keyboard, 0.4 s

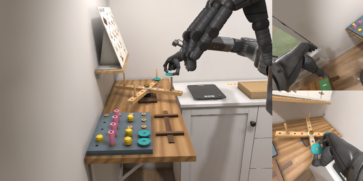R 166 354 1193, -23 96 -13, -51 0 86, 27, tips 17 18 107, 16 76 108, 6 45 63, -10 42 56, -22 42 51. L 138 83 347, 0 100 0, 100 0 -8, 96, tips 15 12 123, 21 -106 124, 4 -106 125, -13 -107 122, -28 -104 102. Base. Camera 526, -2 34 94, 100 5 0

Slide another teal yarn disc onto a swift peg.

R> d8 f5 w16 e1 x15
